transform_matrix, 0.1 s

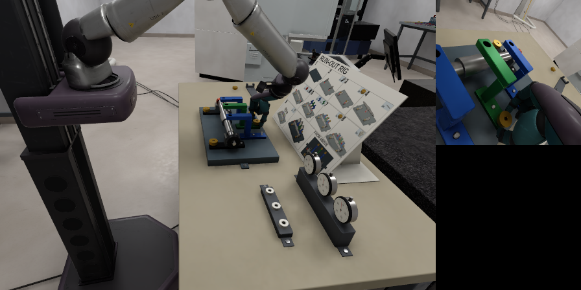R 574 18 913, 0 -1 -100, -34 94 -1, 16, tips 15 26 125, 15 70 125, 7 44 77, -10 41 68, -21 39 62. Base. Camera 241 -740 1331, 20 81 -55, 98 -22 4
matrix: -0.940 -0.341 -0.003 0.574 -0.341 0.940 -0.007 0.018 0.005 -0.006 -1.000 0.913; gripper: 0.016; thumb: 0.015 0.026 0.125; index: 0.015 0.070 0.125; middle: 0.007 0.044 0.077; ring: -0.010 0.041 0.068; little: -0.021 0.039 0.062
base: 0.000 0.000 0.000

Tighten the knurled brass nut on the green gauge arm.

matrix: -0.940 -0.341 -0.002 0.574 -0.341 0.940 -0.007 0.018 0.004 -0.006 -1.000 0.913; gripper: 0.015; thumb: 0.003 0.027 0.125; index: 0.026 0.069 0.125; ring: -0.010 0.041 0.067
